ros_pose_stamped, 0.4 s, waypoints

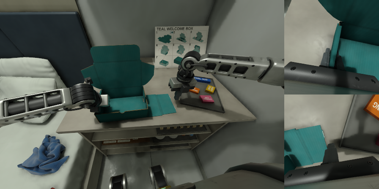R 421 -269 38, 1 0 -100, -6 -100 0, 0. L 461 130 23, 50 3 -86, -6 -100 -7, 13. Base. Head -11 46. Camera 116 -16 417, 69 -14 -72, -20 -98 0
right_pose: {position: {x: 0.4211, y: -0.2693, z: 0.0377}, orientation: {x: 1.000, y: -0.030, z: 0.003, w: 0.001}}
right_gripper: {position: 0.0000}
left_pose: {position: {x: 0.4607, y: 0.1296, z: 0.0230}, orientation: {x: -0.964, y: 0.040, z: -0.260, w: 0.027}}
left_gripper: {position: 0.0128}
base: {forward: 0.0000, left: 0.0000, turn_left: 0.000}
head: {pan: -0.199, tilt: 0.800}

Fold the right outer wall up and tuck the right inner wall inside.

right_pose: {position: {x: 0.4222, y: -0.2677, z: 0.0236}, orientation: {x: 0.999, y: -0.036, z: 0.000, w: 0.000}}
left_pose: {position: {x: 0.4614, y: 0.1322, z: 0.0015}, orientation: {x: -0.964, y: 0.039, z: -0.258, w: 0.044}}
left_gripper: {position: 0.0093}
head: {pan: -0.198, tilt: 0.799}
